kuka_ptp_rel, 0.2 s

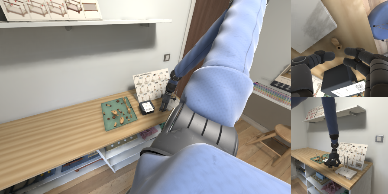R joints 6 121 -63 123 -18 8 -6, 329 -701 38, 15 14 -98, -37 93 8, 21, tips 0 -23 158, 15 21 160, -15 21 160. Torso joints 718. Base. Head -56 40. Camera 99 -81 723, 43 -63 -65, -83 -56 0

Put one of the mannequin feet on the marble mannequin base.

PTP_REL {A1 0.17, A2 -0.47, A3 -0.27, A4 -0.49, A5 0.29, A6 0.75, A7 1.14}
GRIP(20.9)
SET_base({forward 0.0, left 0.0, turn_left 0.05})
